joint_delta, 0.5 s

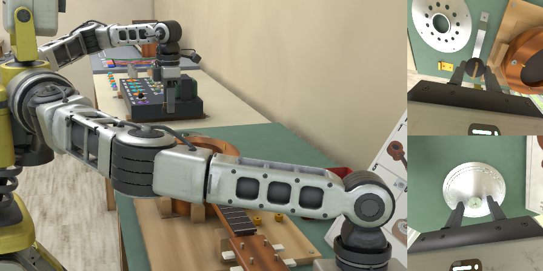R joints 100 86 -107 47 -92 84 -101, 286 -741 17, -6 -12 -99, 88 -47 0, 52. L joints 104 35 -89 99 -78 96 -131, 439 125 131, 0 0 -100, -27 -96 0, 41. Torso joints 347. Base. Camera -146 -1092 485, 47 82 -31, 87 -50 0

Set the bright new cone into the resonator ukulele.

R500501501502500500501470 L500500500500500500500490 B500500500
